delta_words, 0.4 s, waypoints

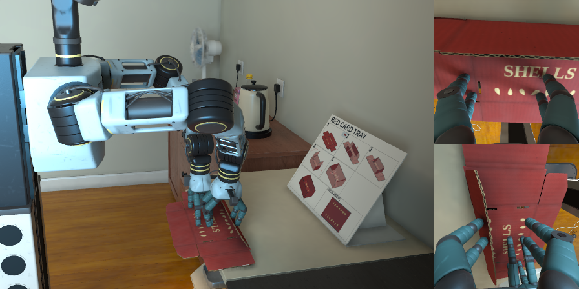R 25 599 1156, -12 98 15, -97 -8 -24, 65, tips 19 -44 130, 19 37 131, -19 37 131, -19 -41 131. L -36 642 1279, 1 100 0, 24 0 -97, 112, tips 18 66 131, 19 -67 131, -19 -62 133, -19 61 132. Base. Camera 658, 1 31 95, 100 -3 0

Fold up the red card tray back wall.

R left 13 down 10 near 3 tipright 1 close 19t500505501i500498500m500498500r500502500 L left 2 down 11 away 1 tipaway 1 ccw 1 tipleft 1 close 10t502496501i500504502m500493498r500505499 B500500500
